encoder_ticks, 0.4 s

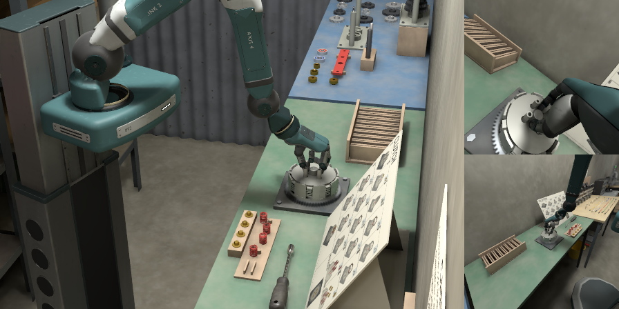R joints -36 45 125 -29 16, 444 311 80, -5 17 -98, 92 40 2, 10, tips 15 30 124, 15 66 125, 7 44 63. Torso joints 774. Base. Camera 1182 -1097 1041, -50 71 -50, 83 56 -2
1636,2559,3466,1720,2231,10,15,30,124,15,66,125,7,44,63,774,0,0,2048

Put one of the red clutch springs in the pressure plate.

1636,2530,3477,1738,2231,12,15,28,124,15,66,125,7,42,70,774,0,0,2048
